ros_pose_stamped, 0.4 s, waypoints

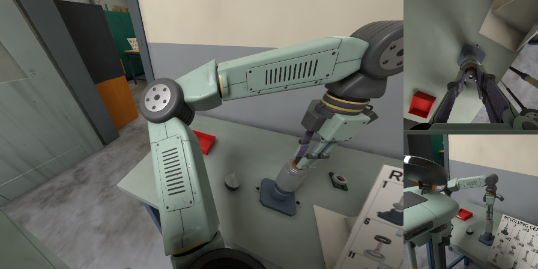R 569 -110 209, 1 -1 -100, -90 -44 0, 24. Base. Camera 235 36 481, 71 33 -62, 42 -91 0
pose: {position: {x: 0.5691, y: -0.1101, z: 0.2090}, orientation: {x: 0.850, y: -0.527, z: 0.005, w: 0.001}}
gripper: {position: 0.0243}
base: {forward: 0.0000, left: 0.0000, turn_left: 0.000}

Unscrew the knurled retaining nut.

pose: {position: {x: 0.5674, y: -0.1075, z: 0.2084}, orientation: {x: 0.996, y: -0.090, z: -0.001, w: 0.000}}
gripper: {position: 0.0134}
base: {forward: -0.0002, left: -0.0003, turn_left: 0.000}
